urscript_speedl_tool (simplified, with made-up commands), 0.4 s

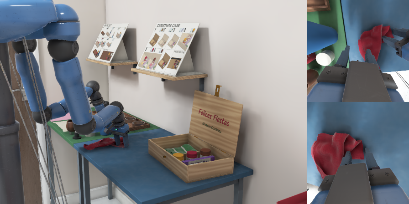R -176 646 1883, 10 96 25, 86 4 -50, 44. L -283 560 1995, 25 97 7, 27 0 -96, 50. Base. Camera 662, 0 21 98, 100 1 0

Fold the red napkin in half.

right: speedl(in_tool([-0.001, -0.027, 0.003, 0.00, -0.01, 0.00]), a=5)
right: rq_move(230)
left: speedl(in_tool([0.000, 0.000, 0.000, 0.00, 0.00, 0.00]), a=5)
left: rq_move(120)
set_base([0.000, 0.000, 0.003])
